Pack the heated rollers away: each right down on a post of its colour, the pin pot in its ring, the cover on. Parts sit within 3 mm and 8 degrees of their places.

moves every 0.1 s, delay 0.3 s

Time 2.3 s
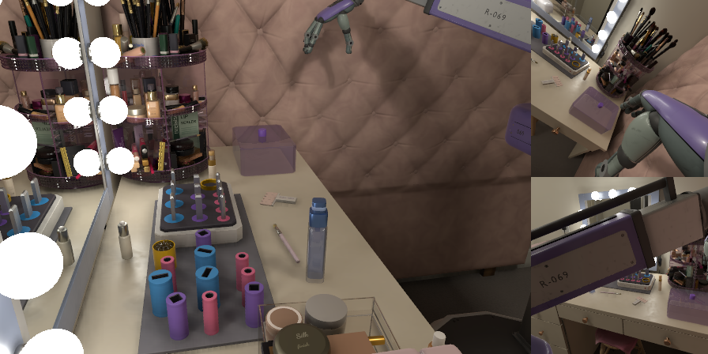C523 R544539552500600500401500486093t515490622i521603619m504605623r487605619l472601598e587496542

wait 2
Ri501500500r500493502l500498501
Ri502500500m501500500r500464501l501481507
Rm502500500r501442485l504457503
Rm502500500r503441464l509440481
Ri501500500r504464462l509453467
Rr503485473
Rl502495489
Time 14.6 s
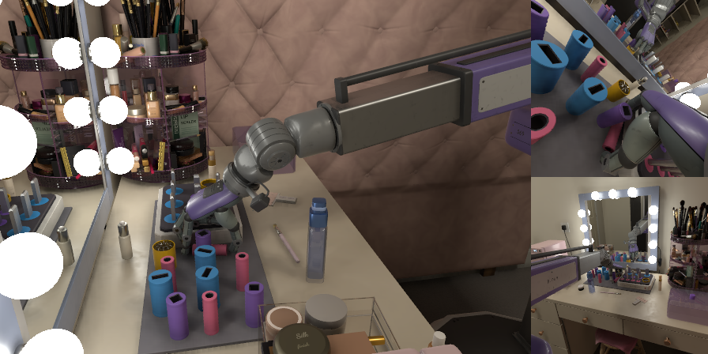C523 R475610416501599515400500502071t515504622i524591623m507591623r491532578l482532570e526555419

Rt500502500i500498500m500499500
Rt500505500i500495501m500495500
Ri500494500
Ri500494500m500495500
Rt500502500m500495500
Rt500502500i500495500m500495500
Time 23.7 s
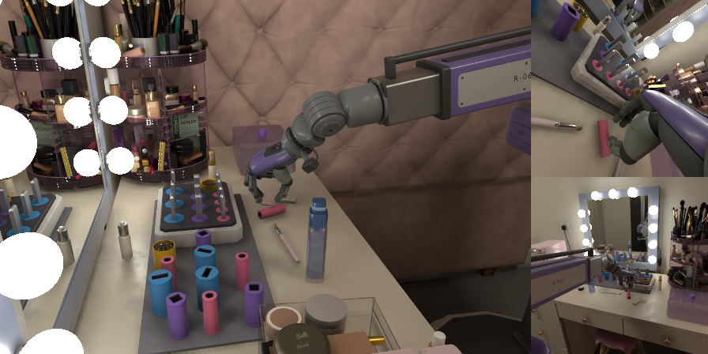C523 R502604455507596528403500523024t515528621i523567622m506567622r491531577l482532569e550550442

R498499500503520498500
R498498500503520497500
R498498499503520497500
R498499500503520497500
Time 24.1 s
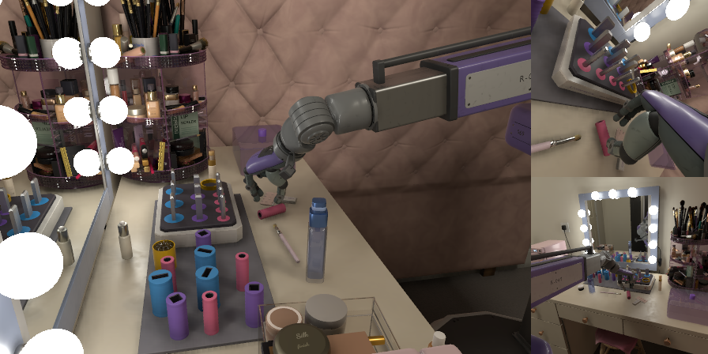C523 R501603455516594529413500549030t515525622i524570623m507570623r491531578l482532571e543550435

R498500500503519497500
R498501501502518497500
R498503500502514498500
R499505501501509499500
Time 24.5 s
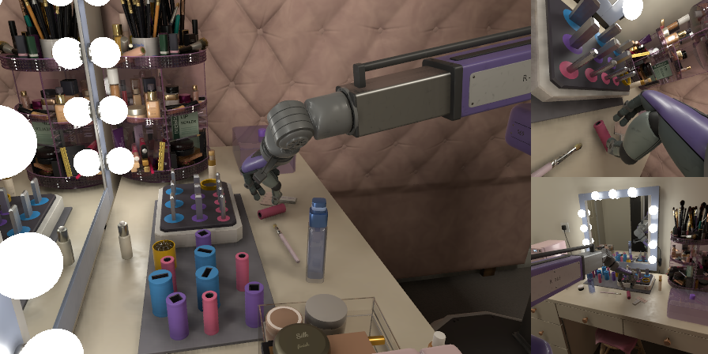C523 R501603454527592527429500571030t515525622i524570623m507570623r491531578l482532571e533551429

R500503501501504499500
R501501501
R501499501500501500500
hold
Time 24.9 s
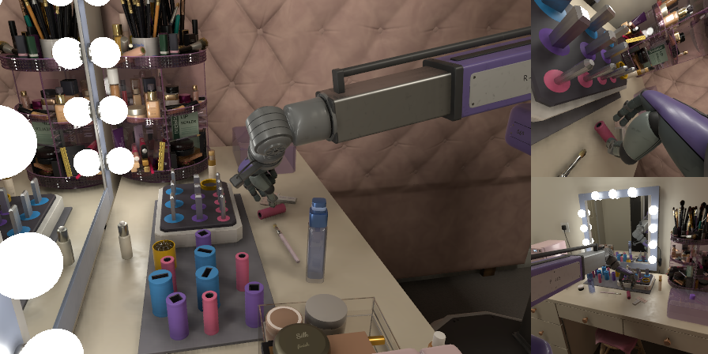C523 R500604454535591524444500583030t515525622i524570623m507570623r491531578l482532571e525553427

hold
R500506501t500504500i500498500m500497500
R500513501t500505500i500496500m500496500
R500516501t500505500m500496500
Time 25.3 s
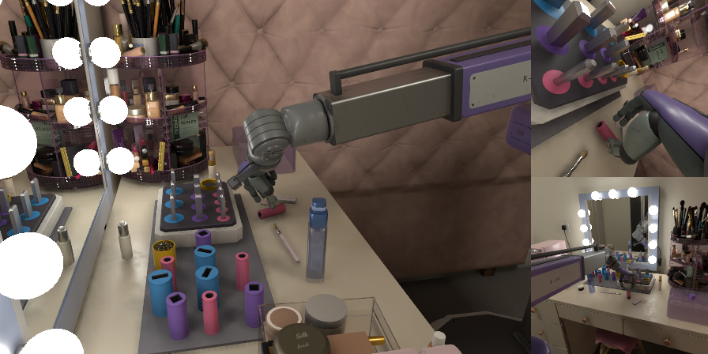C523 R500605454535591523446500584030t515525622i524570623m507570623r491531578l482532571e525553427

R501514501t500504500i500496500m500496500
R501510501t500504500i500496500m500496500
R501505501t500504500i500496500m500496500
R500502501t500499500m500496500
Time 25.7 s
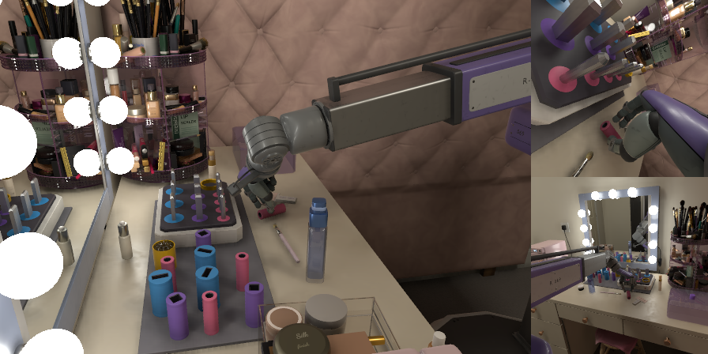C523 R500609454535591523446500584021t515530622i524566623m507566623r491531578l482532571e524558427

Rt501504499m500499500l501501500
Rt502512496i499495499m500496498r500499497l501500498
Rt503520493i499492498m499493497r500499496l502499496
Rt503521492i499491498m499492496r500499496
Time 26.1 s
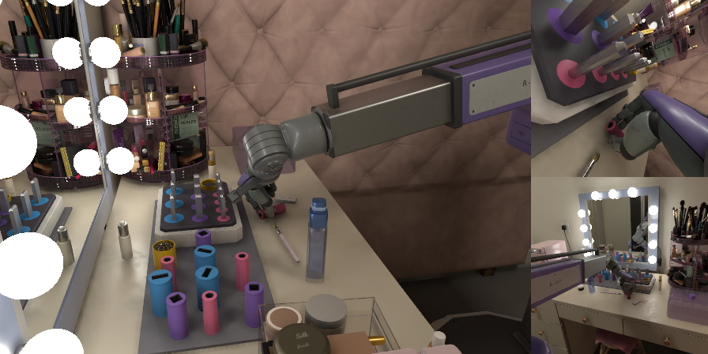C523 R500611454535591523446500584017t515531622i524563623m507562623r491531578l482532571e524559427

R501500500i499491498m499491497r500499496l502499496
R501498501i498490498r500499496l502499496
R501495501r500499496l501499496
R501488500499500501500r500499496l501499496
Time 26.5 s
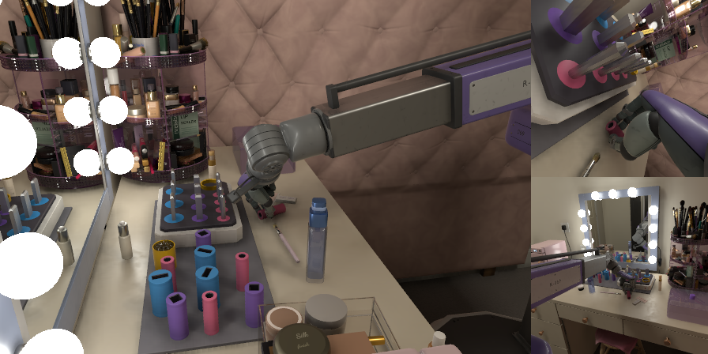C523 R500611454535591523446500584014t514533622i524563623m506562622r492530575l483531567e524559427

R501480498498499502500m500492496r500499496
R501475494496498506500r500499496l501500498
R501476490493496510500r500499496
R501481486491495513500
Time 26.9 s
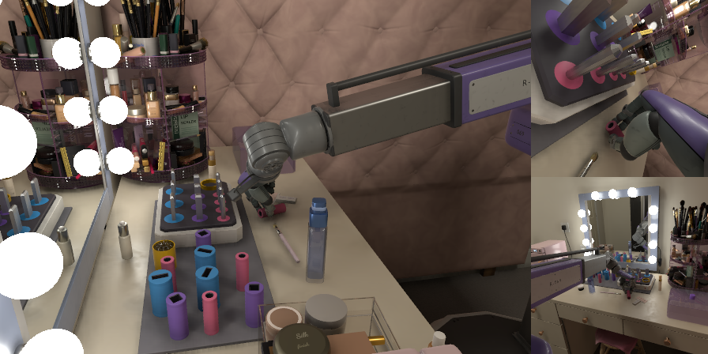C523 R500610454535591523446500584014t514532622i523562623m506561623r492529571l484530562e525558427

R501487484489494514500r500500496l500501499
R501493484488494515500
R500496484488494516500
R500498484488494516500r500500497l500501499
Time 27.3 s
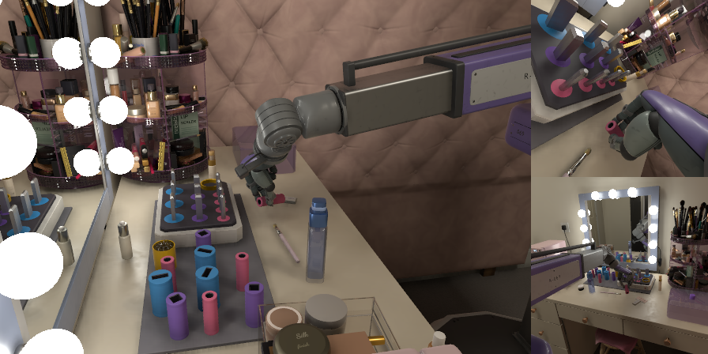C523 R500602450524596517442500581014t514532622i523562623m506561622r492528568l484529559e531549428

R501498483487493515500
R501498484486493514500
R501499484486494514500
R500499484486494514500
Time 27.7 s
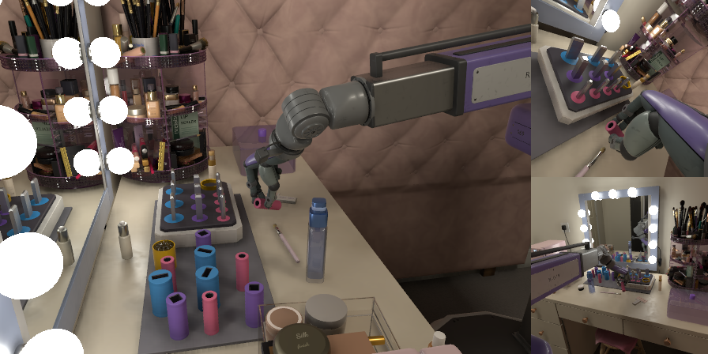C523 R499600443503600503436500576014t514532622i523562623m506561622r492528566l483530557e542546429

R500499484486494514500
R500499484485494514500
R500499484485494513500
R500500485485493513500
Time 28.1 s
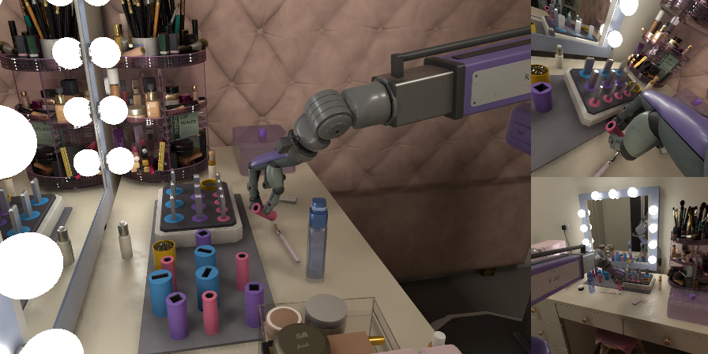C523 R498600436485598485429500571014t514532622i523562623m506561622r492528564l483531556e552547433

R500500485485493513500
R499500485484494512500
R499500484484494511500
R499500484484494511500
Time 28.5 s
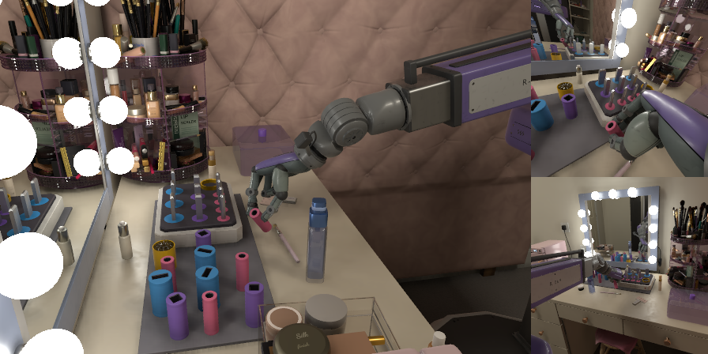C523 R497599428471589465423500564014t514532622i523562623m506561622r492528564l483531556e559551437

R500501484484494511500
R499500486486494510500
R499500489488495508500
R499500490489496507500
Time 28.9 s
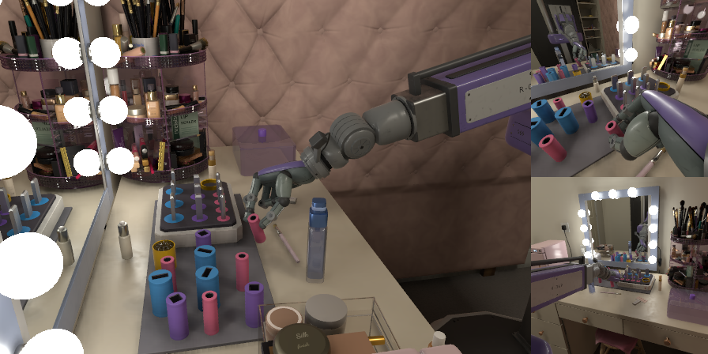C523 R496599421462574445418500558014t514532622i523562623m506561622r492528564l483531556e563557440

R499500491489496506500
R499500492490497505500
R499500492491497505500
R500499492492497505500
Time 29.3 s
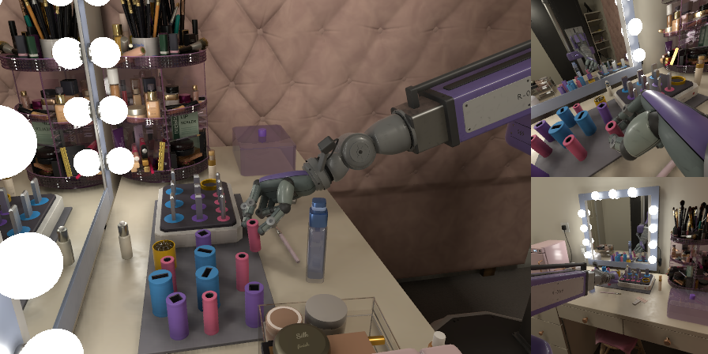C523 R496599415458559431415500552014t514532622i523562623m506561622r492528564l483531556e565564442

R500499493493497504500
R499499495494498503500
hold
hold
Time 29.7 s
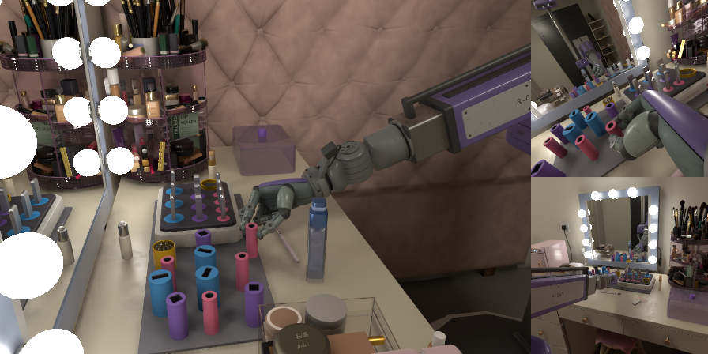C523 R495599412457547423413500549014t514532622i523562623m506561622r492528564l483531556e565569443

hold
R501502502501500499500
R500505503502500498500
R500507503502500498500
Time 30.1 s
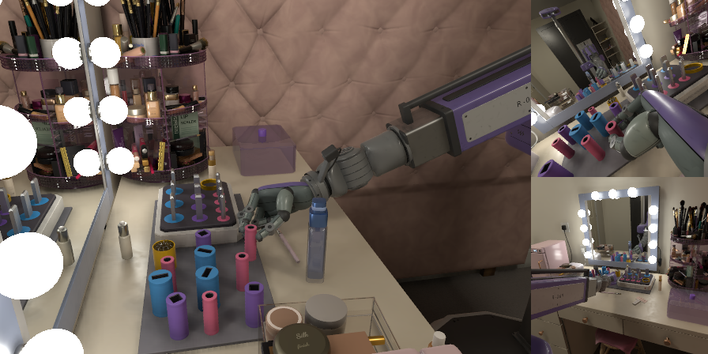C523 R495599410458542420412500547014t514532622i523562623m506561622r492528564l483531556e564571443

R500506502
R501505501
R501503501
hold
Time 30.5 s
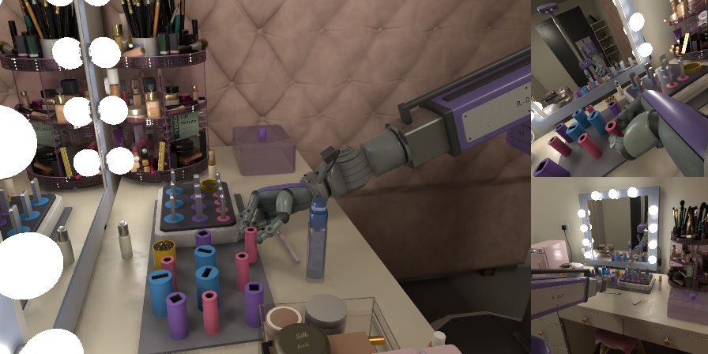C523 R495600411458545421412501547014t514532622i523562623m506561622r492528564l483531556e564571443

R500500501
hold
hold
hold
